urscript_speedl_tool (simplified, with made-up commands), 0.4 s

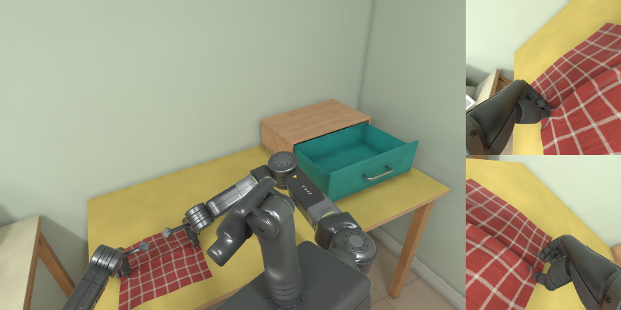R -219 827 730, 0 100 1, -45 -1 89, 29, tips 15 24 124, 21 68 126, 4 68 125, -12 69 122, -28 71 109. L -437 841 620, 0 100 1, 45 1 -89, 0, tips 15 -39 126, 22 -52 126, 3 -49 126, -13 -47 121, -28 -49 109. Base. Camera 857, -5 54 84, 100 9 0

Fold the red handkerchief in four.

right: speedl(in_tool([0.000, 0.000, 0.000, 0.00, 0.00, 0.00]), a=5)
right: rq_move(133)
right: set_thumb([0.000, -0.002, 0.000])
right: set_index([0.000, 0.009, -0.001])
right: set_middle([0.000, 0.013, -0.001])
right: set_ring([0.001, 0.008, 0.000])
right: set_little([0.005, 0.001, 0.000])
left: speedl(in_tool([0.000, 0.000, 0.000, 0.00, 0.00, 0.00]), a=5)
left: rq_move(255)
left: set_thumb([0.000, 0.000, 0.000])
left: set_index([0.000, 0.000, 0.000])
left: set_middle([0.000, 0.000, 0.000])
left: set_ring([0.000, 0.000, 0.000])
left: set_little([0.000, 0.000, 0.000])
set_base([0.000, 0.000, 0.000])
